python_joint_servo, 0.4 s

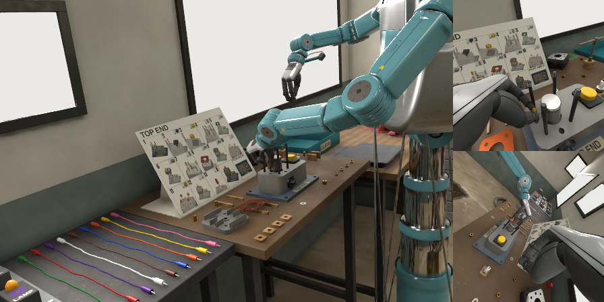R joints 43 74 -54 118 85 -51 -18, 388 -269 273, 0 0 -100, 57 82 0, 0, tips 14 44 118, 22 44 123, 6 47 123. L joints 40 16 -57 64 70 -40 3, 485 -4 109, -25 -43 -86, -86 50 0, 0, tips 16 -36 125, 17 -55 126, 6 -45 63. Torso joints 510. Base. Camera 410 1212 498, 16 -95 -26, -99 -14 -10
right.servo_j([0.752, 1.289, -0.938, 2.063, 1.488, -0.883, -0.323])
right.gripper.move(0.000)
right.move_thumb(0.014, 0.044, 0.118)
right.move_index(0.022, 0.044, 0.123)
right.move_middle(0.006, 0.047, 0.123)
left.servo_j([0.706, 0.272, -1.000, 1.124, 1.214, -0.703, 0.058])
left.gripper.move(0.000)
left.move_thumb(0.016, -0.036, 0.125)
left.move_index(0.017, -0.055, 0.126)
left.move_middle(0.006, -0.045, 0.063)
torso.move(0.510)
base.move(0.000, 0.000, 0.000)

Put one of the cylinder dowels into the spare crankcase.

right.servo_j([0.751, 1.289, -0.938, 2.062, 1.489, -0.882, -0.324])
right.move_thumb(0.014, 0.050, 0.113)
right.move_index(0.023, 0.043, 0.123)
right.move_middle(0.003, 0.043, 0.121)
left.servo_j([0.698, 0.261, -0.999, 1.094, 1.222, -0.688, 0.029])
left.move_thumb(0.018, -0.047, 0.121)
left.move_index(0.018, -0.044, 0.122)
